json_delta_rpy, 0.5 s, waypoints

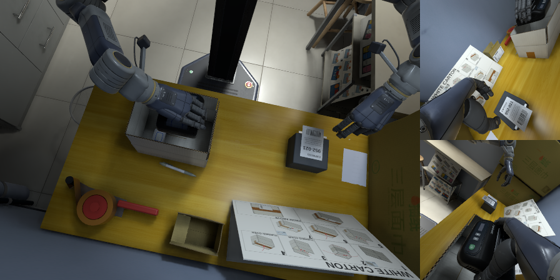R 490 -78 980, -8 7 -99, -1 100 7, 96, tips 15 -14 121, 20 112 119, 4 109 123, -13 111 119, -29 120 90. L 427 375 1002, 0 0 -100, -87 50 0, 47, tips 15 -16 124, 24 -78 125, 6 -78 125, -10 -40 66, -21 -39 59. Base. Camera 765 13 1645, -30 1 -95, -21 98 7

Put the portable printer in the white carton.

{"right": {"position": {"x": -2.0, "y": 0.1, "z": -27.6}, "rotation": {"roll": -0.1, "pitch": -0.1, "yaw": -0.1}, "grip": 0.98, "thumb": {"thumb_x": -3.5, "thumb_y": 19.8, "thumb_z": 3.9}, "index": {"index_x": 0.1, "index_y": -7.1, "index_z": 3.1}, "middle": {"middle_x": 0.6, "middle_y": -11.2, "middle_z": 1.1}, "ring": {"ring_x": 0.2, "ring_y": -6.1, "ring_z": 3.0}, "little": {"little_x": -0.1, "little_y": 0.0, "little_z": 0.0}}, "left": {"position": {"x": -0.5, "y": 0.0, "z": 0.2}, "thumb": {"thumb_x": 0.1, "thumb_y": -0.1, "thumb_z": 0.0}, "index": {"index_x": -0.3, "index_y": -0.2, "index_z": -0.3}, "middle": {"middle_x": 0.0, "middle_y": 0.1, "middle_z": 0.0}, "ring": {"ring_x": -0.1, "ring_y": 0.1, "ring_z": 0.0}, "little": {"little_x": 0.3, "little_y": 0.0, "little_z": 0.0}}}
